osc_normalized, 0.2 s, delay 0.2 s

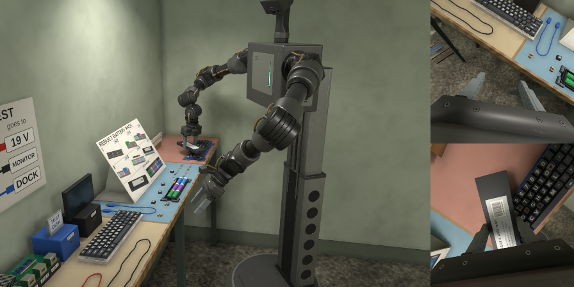R 358 -456 74, 8 -19 -98, -94 -34 -1, 58. L 503 270 79, 64 -6 -77, -9 -100 0, 73. Base. Camera 773 1378 703, -28 -91 -31, -96 30 0

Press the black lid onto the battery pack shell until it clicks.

[0.056, 0.354, -0.001, -0.003, 0.001, -0.182, 0.09, 0.000, 0.000, 0.000, 0.000, 0.000, 0.000, -0.32, 0.000, 0.000, 0.000]
